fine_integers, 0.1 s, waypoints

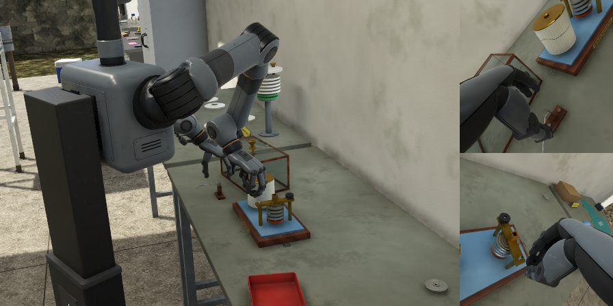R 431 -89 156, 0 0 -100, 18 -98 0, 17, tips 17 27 123, 25 61 125, 6 60 124, -14 43 56. L 548 225 92, 0 -1 -100, -62 78 -1, 68, tips 17 -4 124, 27 -89 125, 6 -89 125, -16 -88 121. Base. Camera -629 -1216 837, 61 71 -34, 74 -67 -6
43054,-8895,15575,31260,2800,30,1712,1689,2692,12328,2480,6132,12467,560,5976,12446,-1358,4301,5609,54830,22478,9195,-10335,29660,-110,6799,1688,-437,12367,2740,-8877,12462,560,-8894,12468,-1631,-8847,12111,0,0,0

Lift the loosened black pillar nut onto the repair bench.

40897,-8305,13575,30779,-6032,20,174,1890,4797,11726,2380,4982,12118,560,5126,12096,-1342,4257,5646,54937,22468,9222,-10312,29590,-153,6859,1677,-450,12369,2737,-8934,12459,560,-8915,12470,-1606,-8870,12111,5,-1,-4
